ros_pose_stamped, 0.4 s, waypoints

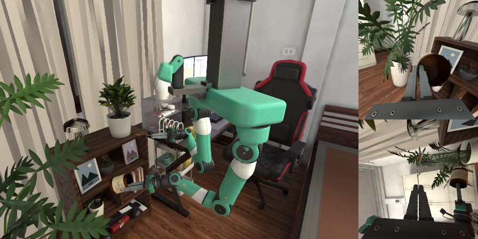R 246 -271 869, 93 27 23, 12 35 -93, 2. L 429 -94 702, 93 -31 -19, -26 -93 24, 5. Base. Camera 456 708 1368, -32 -87 -37, -94 35 1
right_pose: {position: {x: 0.2455, y: -0.2712, z: 0.8690}, orientation: {x: -0.436, y: 0.443, z: -0.370, w: 0.690}}
right_gripper: {position: 0.0022}
left_pose: {position: {x: 0.4287, y: -0.0937, z: 0.7017}, orientation: {x: 0.771, y: -0.028, z: 0.611, w: 0.179}}
left_gripper: {position: 0.0051}
base: {forward: 0.0000, left: 0.0000, turn_left: 0.000}

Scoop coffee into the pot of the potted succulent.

right_pose: {position: {x: 0.2309, y: -0.1916, z: 0.7837}, orientation: {x: -0.575, y: 0.399, z: -0.304, w: 0.646}}
right_gripper: {position: 0.0003}
left_pose: {position: {x: 0.4287, y: -0.0935, z: 0.7019}, orientation: {x: 0.770, y: -0.027, z: 0.611, w: 0.179}}
left_gripper: {position: 0.0034}
